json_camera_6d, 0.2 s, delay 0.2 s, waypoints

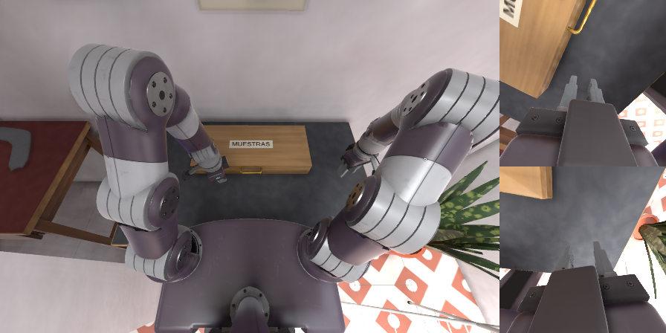R 364 15 713, 0 50 87, 94 -29 16, 40. L -108 35 710, 9 38 92, 33 86 -38, 24. Base. Head 0 60. Camera 1579, 0 -50 -87
{"right": {"position": [0.364, 0.015, 0.713], "rotation": [-0.336, -0.818, 0.468, 0.942, -0.293, 0.164], "gripper": 0.040}, "left": {"position": [-0.108, 0.035, 0.710], "rotation": [0.940, -0.337, 0.049, 0.329, 0.863, -0.383], "gripper": 0.024}, "base": [0.000, 0.000, 0.000], "head": [-0.001, 1.045]}

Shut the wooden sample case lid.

{"right": {"position": [0.364, 0.016, 0.711], "rotation": [-0.334, -0.816, 0.473, 0.943, -0.293, 0.159], "gripper": 0.040}, "left": {"position": [-0.131, 0.039, 0.700], "rotation": [0.912, -0.391, 0.121, 0.402, 0.798, -0.449], "gripper": 0.024}, "base": [-0.001, 0.000, 0.000], "head": [-0.002, 1.044]}
